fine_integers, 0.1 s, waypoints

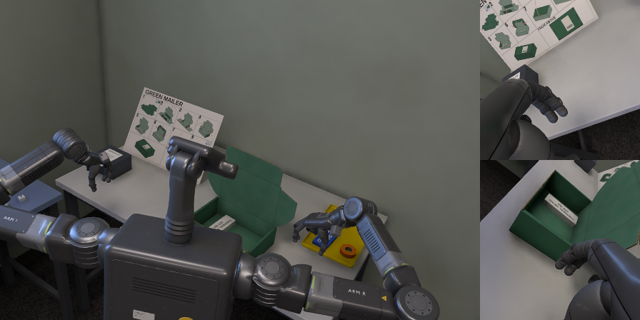R 356 -330 131, 2 5 -100, 46 89 5, 71, tips 15 4 124, 24 90 125, 6 90 125, -10 40 66, -22 39 59. L 400 368 178, -1 0 -100, -98 17 1, 48, tips 15 -15 124, 24 -78 126, 6 -78 125, -10 -40 66, -22 -39 60. Base. Camera -678 -199 1016, 85 9 -52, 17 -98 10
35616,-32995,13092,7375,30446,779,7144,1475,370,12443,2387,9011,12540,639,9017,12511,-987,3993,6594,-2156,3902,5921,40030,36842,17836,20157,-24045,-93,4770,1458,-1520,12428,2370,-7781,12575,607,-7800,12518,-978,-4012,6582,-2150,-3863,5969,0,0,0

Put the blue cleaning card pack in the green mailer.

39772,-35936,12139,7459,30424,675,7169,1478,360,12442,2382,9062,12531,633,9075,12558,-991,3990,6549,-2175,3994,5881,40045,36829,17835,20177,-24085,-90,4784,1460,-1580,12429,2419,-7766,12642,604,-7786,12513,-982,-4007,6574,-2108,-3913,5934,-1,-6,2
